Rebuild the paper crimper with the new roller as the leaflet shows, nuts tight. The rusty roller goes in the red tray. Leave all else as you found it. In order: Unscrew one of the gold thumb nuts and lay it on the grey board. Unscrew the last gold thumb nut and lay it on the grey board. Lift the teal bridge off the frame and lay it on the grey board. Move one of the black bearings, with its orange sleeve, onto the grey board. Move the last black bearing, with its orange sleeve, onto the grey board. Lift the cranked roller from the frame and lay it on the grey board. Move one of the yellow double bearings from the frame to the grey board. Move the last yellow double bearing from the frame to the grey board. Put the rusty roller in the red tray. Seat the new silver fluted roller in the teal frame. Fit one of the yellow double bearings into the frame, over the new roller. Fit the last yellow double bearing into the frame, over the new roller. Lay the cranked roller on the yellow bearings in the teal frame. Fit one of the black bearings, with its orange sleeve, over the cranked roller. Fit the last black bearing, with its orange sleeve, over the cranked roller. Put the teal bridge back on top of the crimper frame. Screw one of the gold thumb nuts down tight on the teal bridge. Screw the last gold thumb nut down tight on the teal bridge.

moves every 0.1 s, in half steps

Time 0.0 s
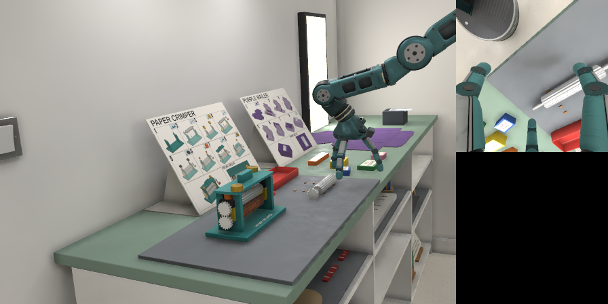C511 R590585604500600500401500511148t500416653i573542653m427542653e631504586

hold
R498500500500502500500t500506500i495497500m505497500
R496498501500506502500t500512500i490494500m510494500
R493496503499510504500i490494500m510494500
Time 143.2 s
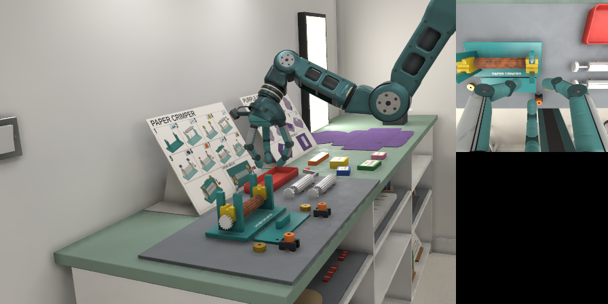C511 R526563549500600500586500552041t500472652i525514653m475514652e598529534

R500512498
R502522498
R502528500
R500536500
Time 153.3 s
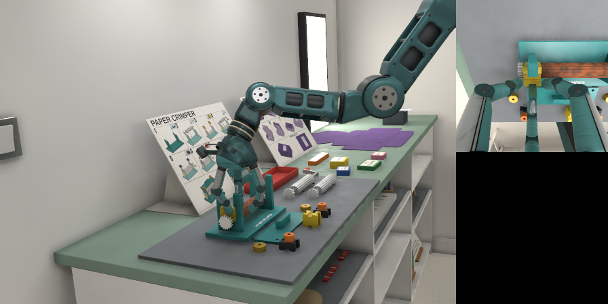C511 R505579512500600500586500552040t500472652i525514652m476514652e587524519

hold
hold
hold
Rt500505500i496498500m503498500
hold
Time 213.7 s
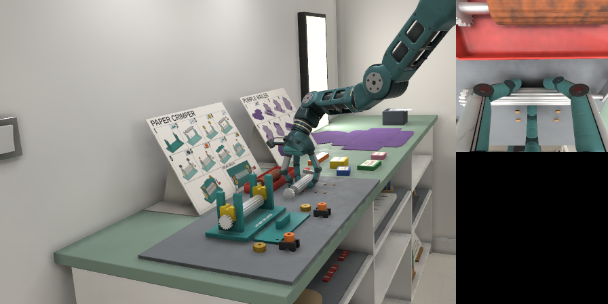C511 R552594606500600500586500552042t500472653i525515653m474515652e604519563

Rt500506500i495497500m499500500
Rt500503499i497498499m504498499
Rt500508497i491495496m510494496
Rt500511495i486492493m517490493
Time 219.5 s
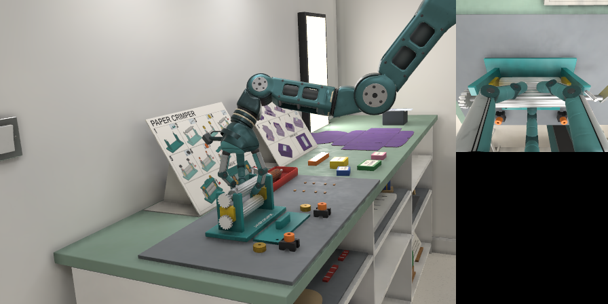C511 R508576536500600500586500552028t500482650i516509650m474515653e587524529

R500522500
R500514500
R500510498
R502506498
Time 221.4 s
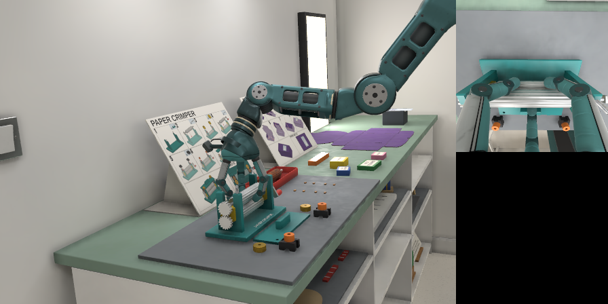C511 R508581536500600500585500553049t500468653i528516653m472516652e587524529

R500490500
R500478500
R500462500
R502452500t500503500i497498500m502499500
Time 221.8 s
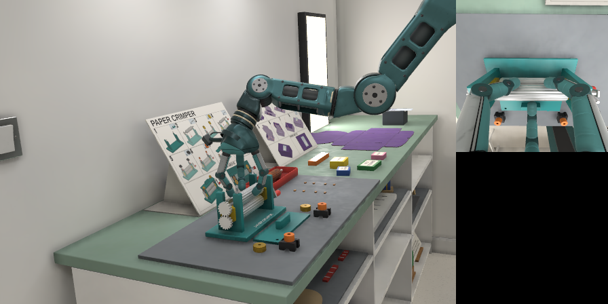C511 R508575536500600500585500553049t500468653i528516653m471516652e587524529

R510450500t500502499i497498499
R522456500t500507498i491495497m508495498
R540470501t500501500i499499500m501500500
R559480501t500504499i494497498m505497498
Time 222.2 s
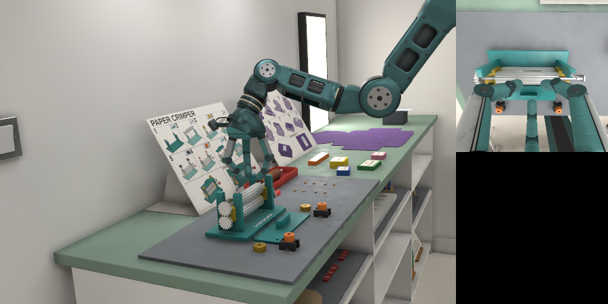C511 R514567536500600500585500553038t500472652i523513651m476514652e590525529

R579496501t500499501i503502501m499501501
R591508499t500499501
R602522498
R608530499
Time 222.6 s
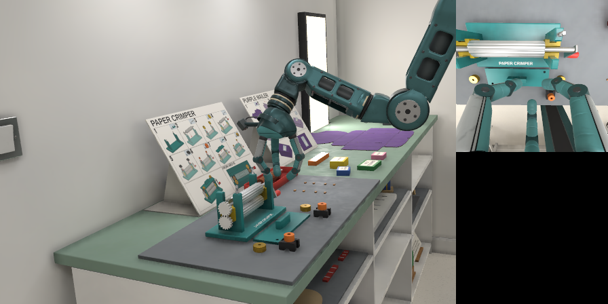C511 R530568536499600500585500553040t500471653i524514652m475514652e605534527

R608538499
R603542501500502498500
R593542501
R579540501
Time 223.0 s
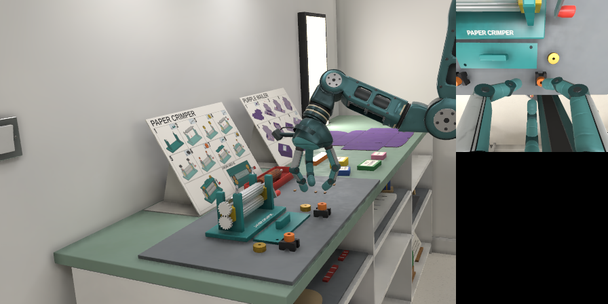C511 R553577536500600500586500552041t500471653i525514652m475514652e625539521

R563538500
R547534500
R531528499
R518522501
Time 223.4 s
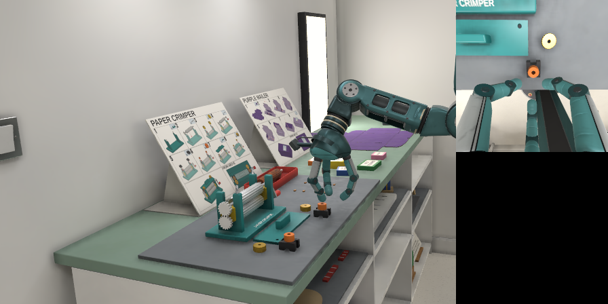C511 R562584536500600500586500552041t500471653i525514652m475514652e635540517

hold
R502504500
hold
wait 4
R500506500500498500500
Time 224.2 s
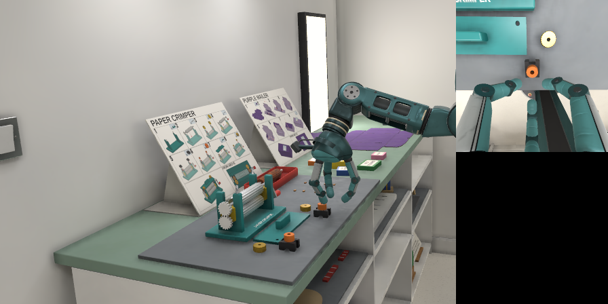C511 R563585536500600500586500552041t500471653i525514652m475514652e636540517

R500514500
R502522502500498500500
R502526502500498500500
R502526500
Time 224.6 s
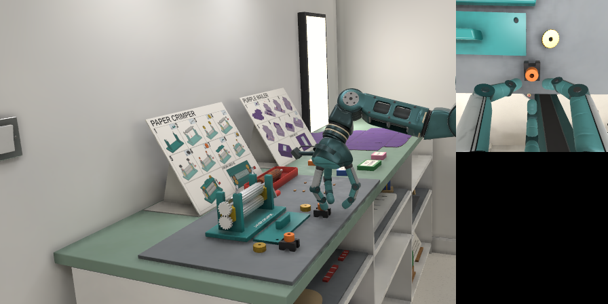C511 R563590536500600500585500553041t500471653i525514652m475514652e636540517

R500524500
R500520500
R500514500
hold
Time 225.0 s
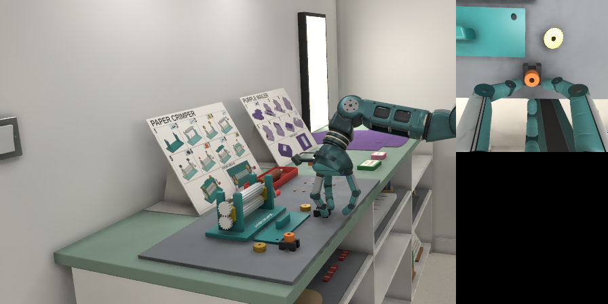C511 R563593536500600500585500553041t500471653i525514652m475514652e637540516

R500502500
hold
Rt500506500i497498501m504498500
hold
Rt500506500i496498500m504498500
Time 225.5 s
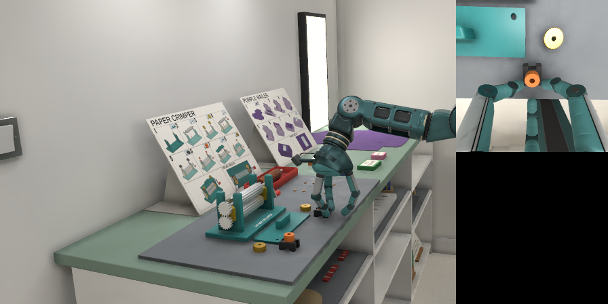C511 R563593536500600500585500553034t500476653i523513653m478513652e637540516

Rt500504500i495497500m504497500
Rt500502499i497498499m502499499
Rt500505498i493496497m505497498
Rt500509496i489494495m508495496
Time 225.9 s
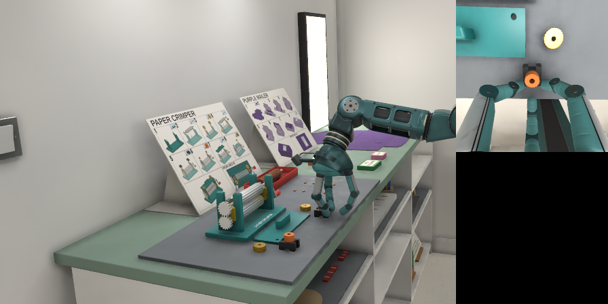C511 R563593536500600500585500553029t500477653i522513653m482510651e637540516

Rt500510496i488493494m509495496
Rt500510496i488493495m507496497
hold
hold
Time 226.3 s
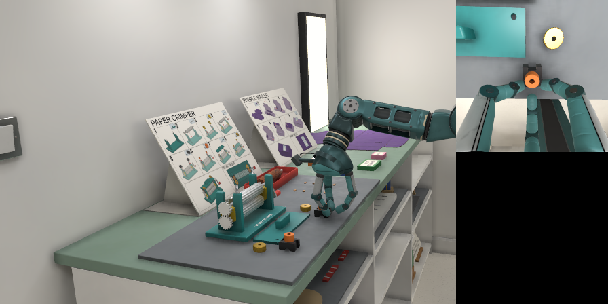C511 R563593536500600500585500553022t500478652i521512652m490506648e637540516

R500490500
R498478500
R493464503
R487454504
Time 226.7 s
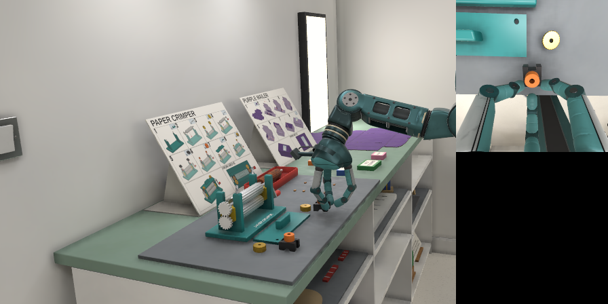C511 R562588537500600500585500553022t500478652i521512652m490506648e636540517

R474444508
R461438514500500500500
R442432521
R427432525500500502500
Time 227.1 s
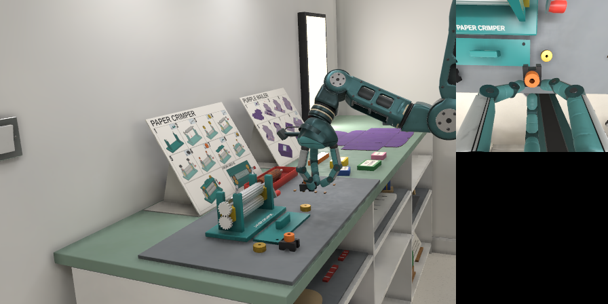C511 R553575540500600500585500553022t500478652i521512652m490506648e627540521

R419438527502502502500
R416446529
R421454528
R429464525500502502500
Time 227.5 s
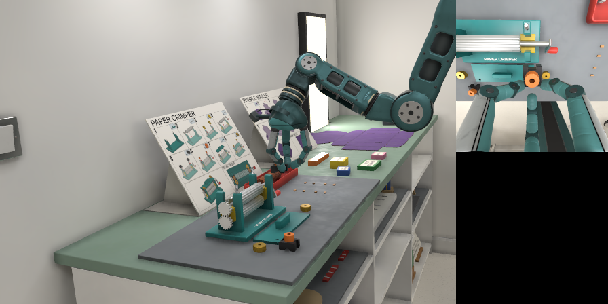C511 R536564545499600501585500552022t500478652i521512652m490506648e609535529

R440474519502502502500
R451482516
R466490513502500502500
R478498509
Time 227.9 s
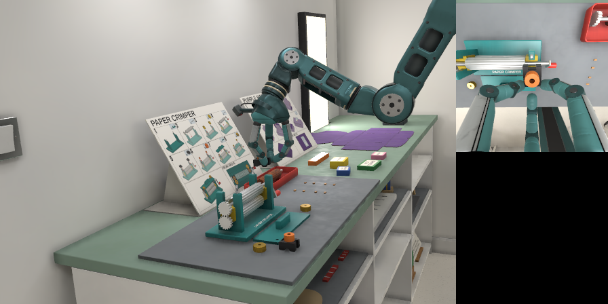C511 R527561548498600502586501552022t500478652i521512652m490506648e599530533

R489502504
R496500501
hold
hold
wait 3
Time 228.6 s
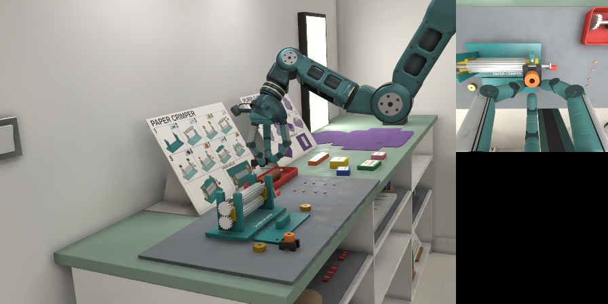C511 R526562549498600502586501552022t500478652i521512652m490506648e598530533

R500504500500502500500
R500510498500504500500
R500518498
R500522498
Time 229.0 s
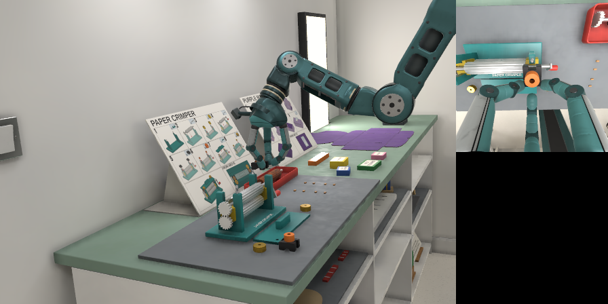C511 R526564549498600502586501550022t500478652i521512652m490506648e599530533

R500522500
R500516500
R500508500
hold
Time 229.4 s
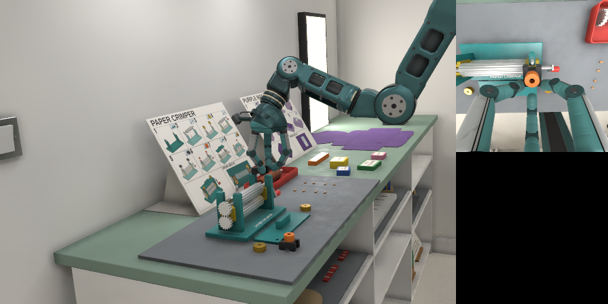C511 R526567549498600502586501550022t500478652i521512652m490506648e600531532

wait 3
R500504500
R500506500500502500500
R502510500
R500510500
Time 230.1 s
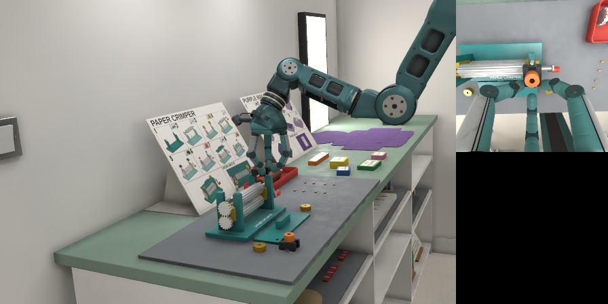C511 R526568549498600502587501549022t500478652i521512652m490506648e601531532

R500514500
R500518500
R500520500
R500520500
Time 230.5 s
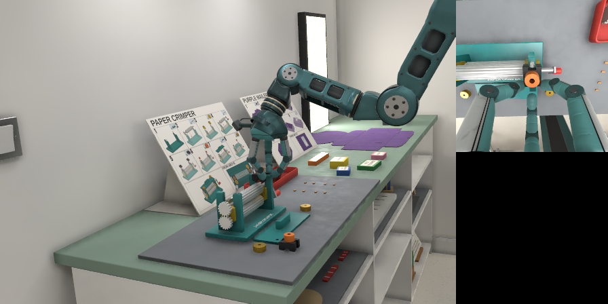C511 R526572549498600502587501549022t500478652i521512652m490506648e601531532

R500516500
R500510500
R502506500
hold
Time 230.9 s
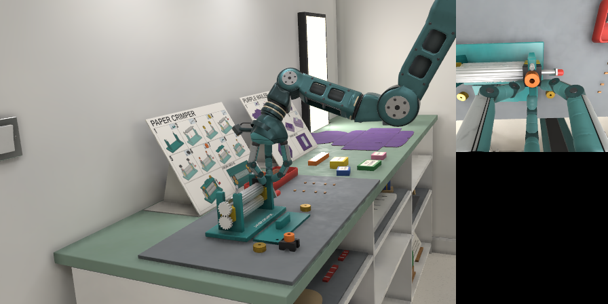C511 R526574549498600502587501549022t500478652i521512652m490506648e602532531

hold
hold
Rt500505498i494496498
Rt500501500i499500500
R500498500500498500500t500499500i501500500m499501500
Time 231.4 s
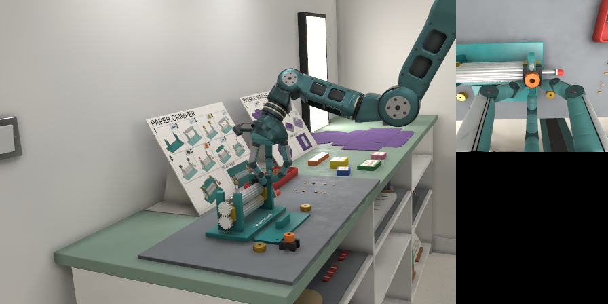C511 R526574549498600502587501549023t500477652i522513653m490506648e602532531

Rt500498500i501501500m498501500
Rt500498499i501501499m497502500
Rt500498499i501501499
hold
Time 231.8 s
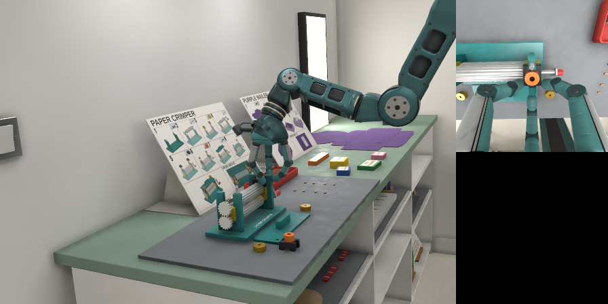C511 R526574549498600502586501550027t500475652i524514653m488507648e602532531

R500490500t500499500m498501501
R500480500i499500501m494504503
R500470500i499499500m492504503
R500464498t500497500i501500500m490506503
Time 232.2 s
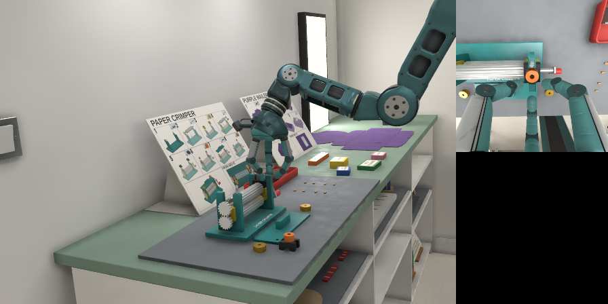C511 R526571549498600502586501550032t500474652i524514653m483510650e601531532

R502468490
R502476478m495503502
R506488462
R508498449498500500500
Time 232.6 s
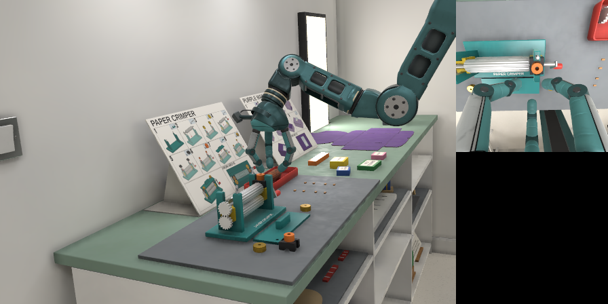C511 R527565545497600502586501550041t500471652i525514652m476514652e601532530

R513508433
R513516421
R514524411500498498500
R516532403498498498500
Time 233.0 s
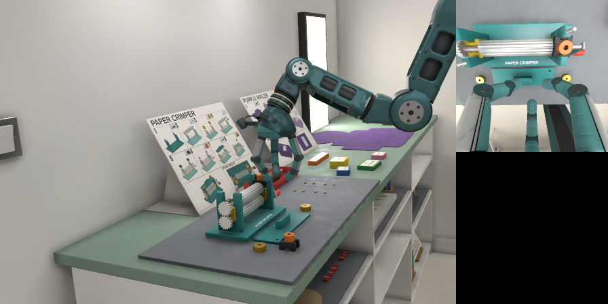C511 R529568529498600501586501551041t500471652i525514652m475514653e606534524

R516536399
R518538400
R516538403
R515538407498498498500
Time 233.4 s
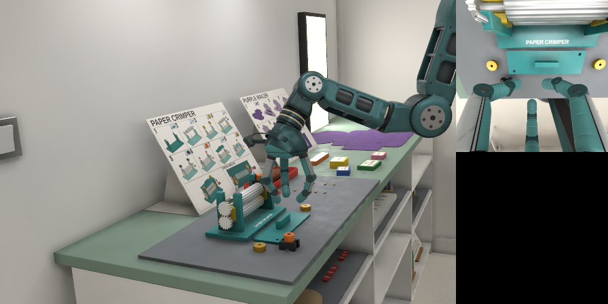C511 R533576509499600501586501551041t500471652i525514652m475514653e612537517

R515536417
R512530427
R509526443
R508520453
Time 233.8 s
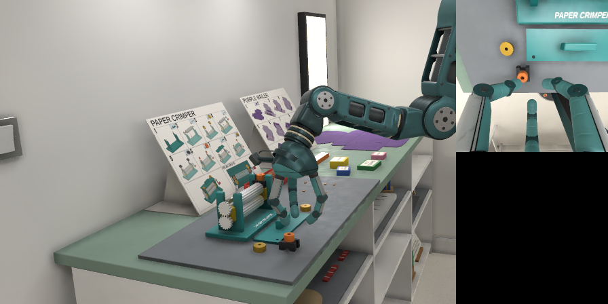C511 R535582493500600501586500552041t500471652i525514652m475514653e614537513

R507516467498500500500
R504510476
hold
R501500496
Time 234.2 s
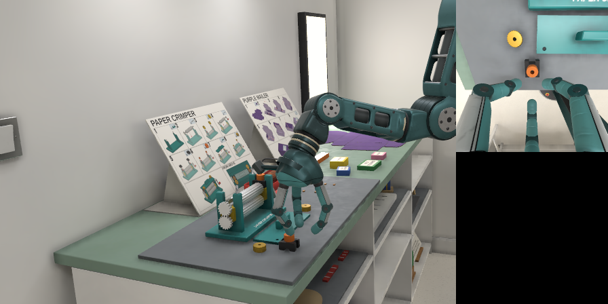C511 R537585488500600500586500552041t500471652i525514652m475514653e615537512

hold
hold
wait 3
R500506502
R500514502500498500500
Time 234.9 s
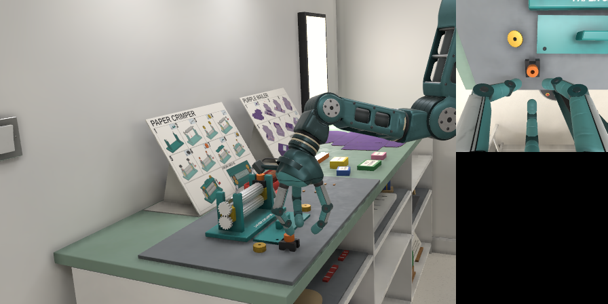C511 R536585488500600500586500552041t500471652i525514652m475514653e615537512

R502522502
R502526502500498500500
R500528502
R500524502
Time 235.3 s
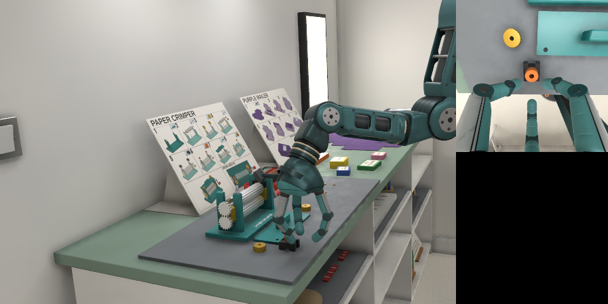C511 R537590488500600500585500553041t500471652i525514652m475514653e616538512

R500520500
R500514500
R500508500
R500502500
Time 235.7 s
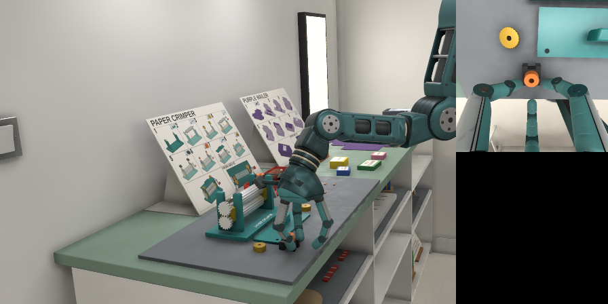C511 R537593488500600500585500553041t500471652i525514652m475514653e616538512

hold
Rt500502500i498499500m503498500
Rt500504500i496498500m505497500
hold
Rt500504501i496498500m505497500
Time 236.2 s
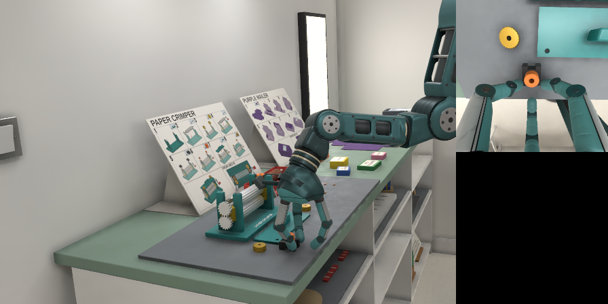C511 R537593488500600500585500553034t500474652i522513652m479512653e616538512

Rt500504500i496498500
Rt500502499i497498498m503498498
Rt500504498i493496497m506497497
Rt500507497i489494495m509495495
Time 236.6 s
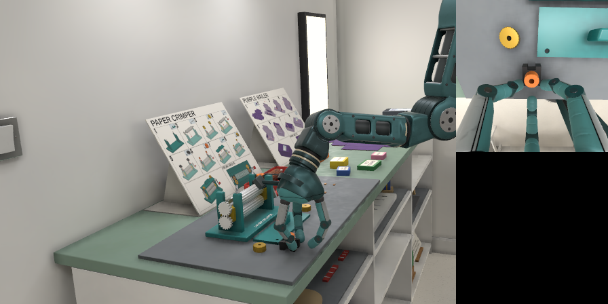C511 R537593488500600500585500553030t500475652i521512652m483510652e616538512

hold
Rt500509497i490494496m506496498
Rm503498499
hold
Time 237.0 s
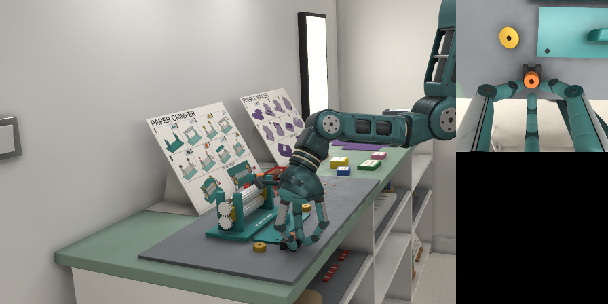C511 R537593488500600500585500553022t500476652i520511652m491505648e616538512

hold
R500490500
R500480500
R498466500
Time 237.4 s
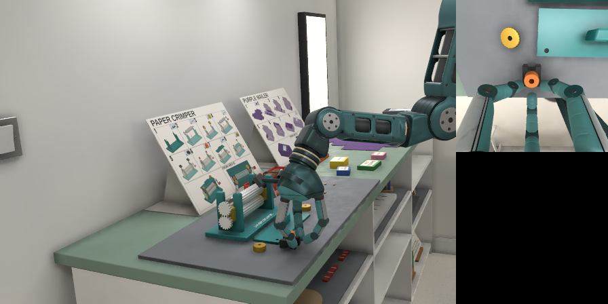C511 R537592488500600500585500553021t500476652i520512652m492505648e616538512

R496456501
R493442505
R488434510
R475426518
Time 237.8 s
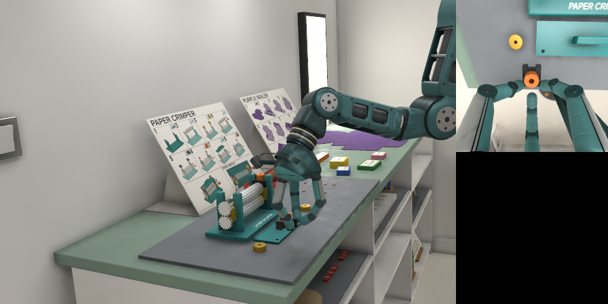C511 R535580489500600500585500553021t500476652i520512652m492505648e614537512

R463422528502500500500
R449426538
R442436545
R433450552500502502500
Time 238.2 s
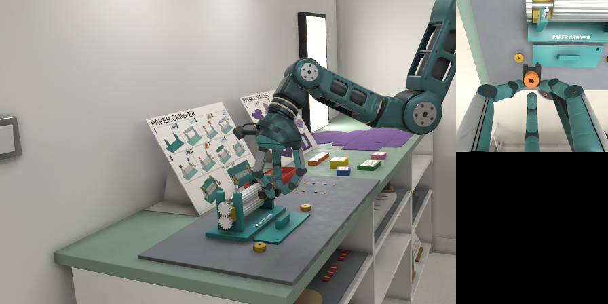C511 R526565496499600500585500553021t500476652i520512652m492505648e602533513

R430464555502502502500
R435478552
R442488545
R451496537500502502500
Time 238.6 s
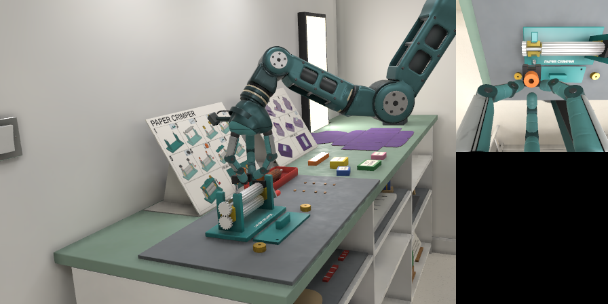C511 R512560507499600501585501552021t500476652i520512652m492505648e590527516

R461502530
R474506520502500502500
R484508512502500502500
R493506507
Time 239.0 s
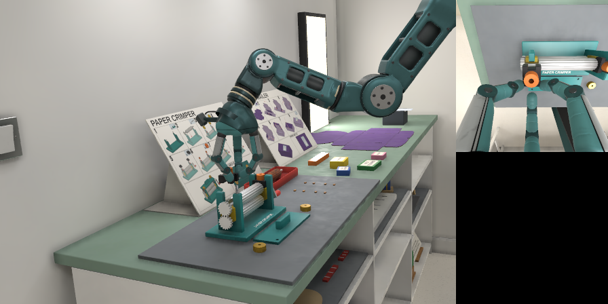C511 R506561512498600501586501551021t500476652i520512652m492505648e585524518

hold
R500500500
hold
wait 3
R500504498498498500500
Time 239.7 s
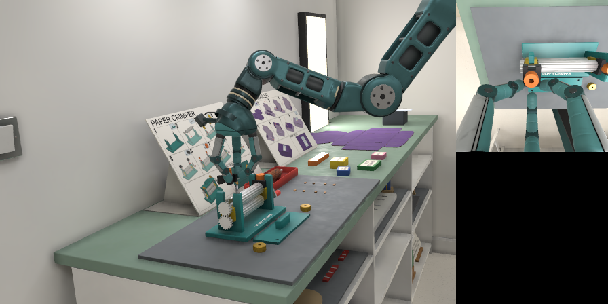C511 R506562512497600501586502551021t500476652i520512652m492505648e585524518

R502512498
R502520500
R502524500
R498520500
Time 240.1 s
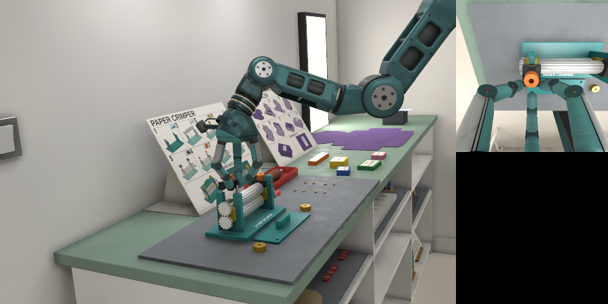C511 R506566512498600500585502552021t500476652i520512652m492505648e586524519

R500514500
R500506500
R500502500
Rt500509496i491493496
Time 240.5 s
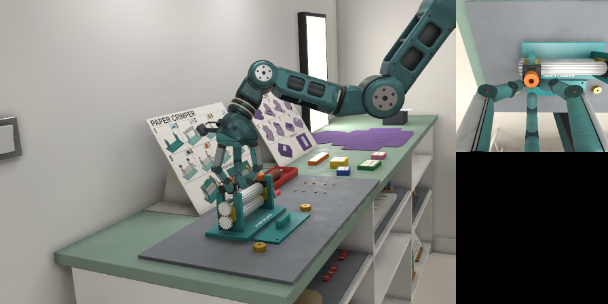C511 R506567512498600500585502552021t500476652i520512652m492505648e587524519

Ri491493496
Ri491493496
Ri490493496
Ri490493496
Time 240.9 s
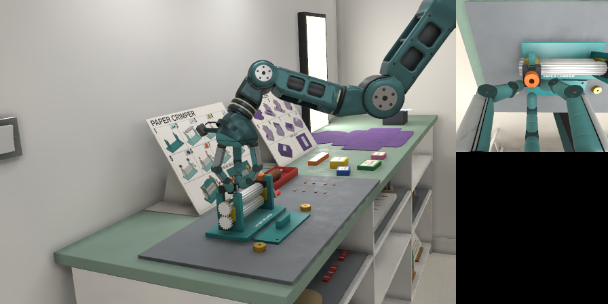C511 R506567512498600501585502552021t500477652i520512652m492505648e587524519

Rt500508497i490493496
Ri490493495
Ri490493495
R500502498502502498500i490493495
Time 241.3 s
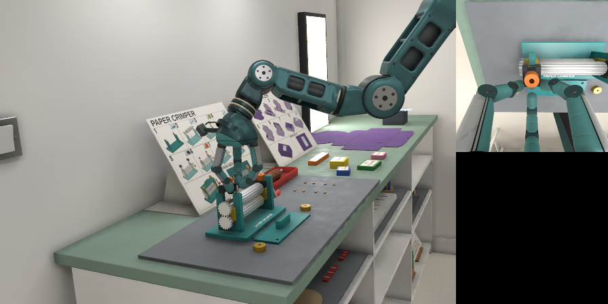C511 R506567512498600501585502552021t500476652i520512652m492505648e587524519

R500504498
R498508500
R500512500
R500516500
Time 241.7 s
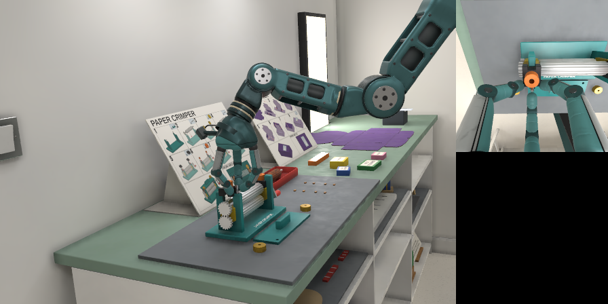C511 R506569512498600502586501551021t500476652i520512652m492505648e586524518

R500522500
R500524500
R500522500
R500514500
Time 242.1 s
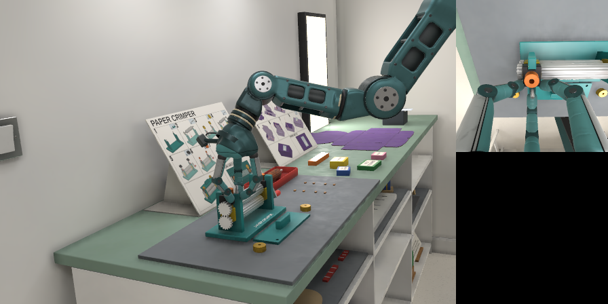C511 R506573512498600502586501551021t500476652i520512652m492505648e587525518

R500508500
hold
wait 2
Rt500504499i495496498
R500500500500498500500t500501500i499500500
